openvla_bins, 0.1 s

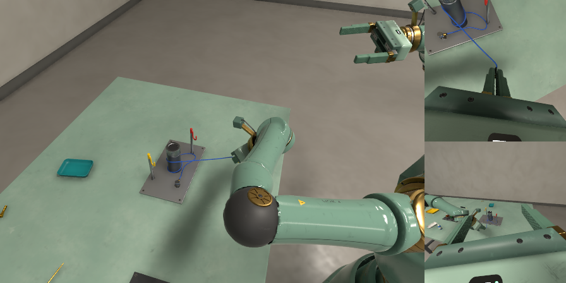R 363 -253 747, -100 8 4, -4 -81 59, 110. L 78 52 881, -36 31 88, 78 -42 47, 5. Base. Camera 738, 2 -72 -69

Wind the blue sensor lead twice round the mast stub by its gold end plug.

128 128 128 128 128 128 255 140 131 131 128 128 128 0 128 128 128
